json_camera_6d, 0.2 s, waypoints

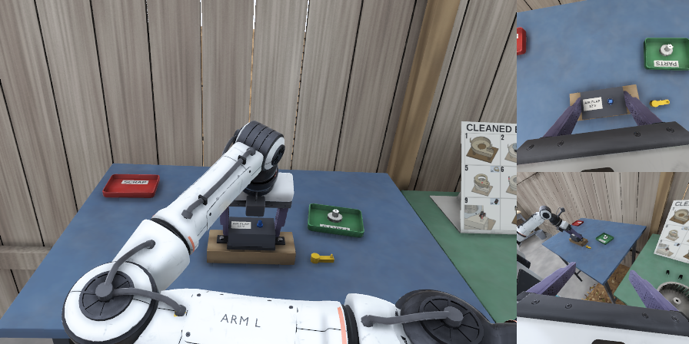R 543 85 493, -66 19 73, 75 8 65, 128. L -14 117 768, -6 61 79, 100 4 5, 93. Camera 520, 6 -89 -46
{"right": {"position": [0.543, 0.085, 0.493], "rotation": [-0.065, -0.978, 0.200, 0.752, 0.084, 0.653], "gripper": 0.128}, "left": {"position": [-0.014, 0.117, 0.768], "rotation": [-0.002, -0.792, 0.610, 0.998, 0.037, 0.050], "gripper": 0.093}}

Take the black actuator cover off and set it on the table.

{"right": {"position": [0.543, 0.085, 0.493], "rotation": [-0.065, -0.978, 0.200, 0.752, 0.084, 0.653], "gripper": 0.128}, "left": {"position": [-0.014, 0.115, 0.767], "rotation": [-0.002, -0.793, 0.609, 0.998, 0.037, 0.050], "gripper": 0.083}}
